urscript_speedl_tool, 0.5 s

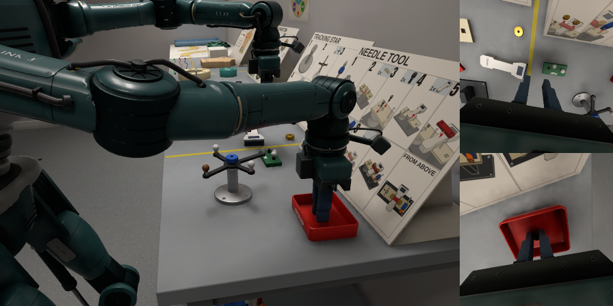R 150 341 501, 0 100 0, 8 0 -100, 13. L 85 228 833, 0 100 -1, 7 -1 -100, 26. Base. Camera 361, -1 40 92, 100 4 0

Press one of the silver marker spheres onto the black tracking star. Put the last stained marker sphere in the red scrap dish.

speedl(in_tool([0.000, 0.000, 0.003, 0.00, 0.00, 0.00]), a=5) # right
rq_move(195) # right
speedl(in_tool([0.000, 0.000, 0.000, 0.00, 0.00, 0.00]), a=5) # left
rq_move(196) # left
set_base([0.000, 0.000, 0.000])
